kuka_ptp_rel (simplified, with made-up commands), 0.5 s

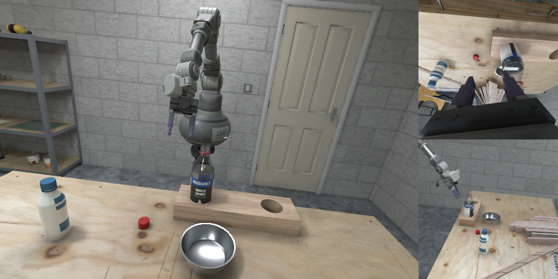R joints 51 36 -1 100 21 15 -41, 424 -472 257, 37 -34 -86, 52 85 -11, 60. Torso joints 318. Camera 986 -848 484, -70 63 -34, 65 76 9

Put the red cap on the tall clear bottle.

PTP_REL {A1 14.15, A2 19.26, A3 16.63, A4 -12.91, A5 0.16, A6 -14.44, A7 -3.78}
